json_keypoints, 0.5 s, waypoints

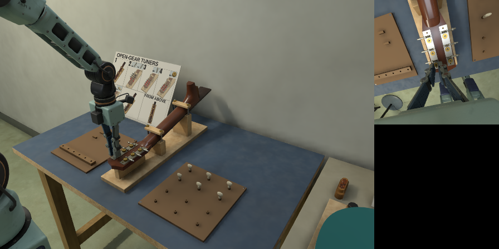R 430 140 106, 1 0 -100, 10 -99 0, 11. Base. Camera -5 -602 672, 64 59 -50, 67 -74 -2
{"arm": {"points": [428.9, 139.8, 226.4, 428.3, 155.6, 106.4, 431.4, 124.7, 106.3]}, "base": [0.0, 0.0, 0.000]}

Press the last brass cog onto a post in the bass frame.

{"arm": {"points": [428.8, 140.6, 219.5, 428.9, 151.0, 99.6, 430.9, 131.1, 99.5]}}
